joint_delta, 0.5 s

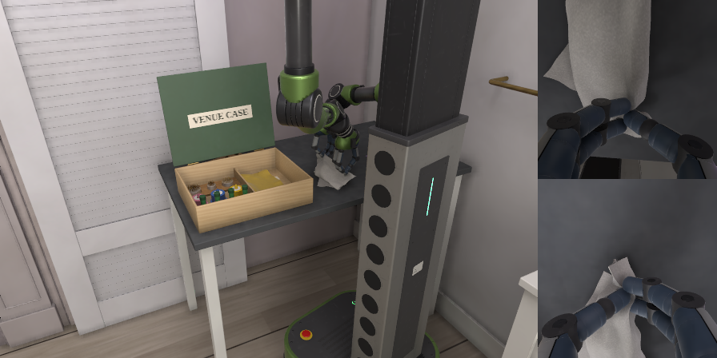R joints 1 -11 86 42 -71 89, 384 -158 57, 0 0 -100, -22 -98 0, 0, tips 0 -5 142, 12 4 145, -12 7 144. L joints -59 -6 82 35 -50 120, 229 -121 57, 0 0 -100, -22 -98 0, 0, tips 0 5 142, 12 -5 144, -12 -7 145. Torso joints 838. Base. Camera -668 861 715, 72 -51 -46, -60 -80 -4

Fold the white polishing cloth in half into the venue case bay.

R542515432509513431500t500523486i500481490m500481491 L475545396524563477500t500478486i500518490m500519490 B500500500
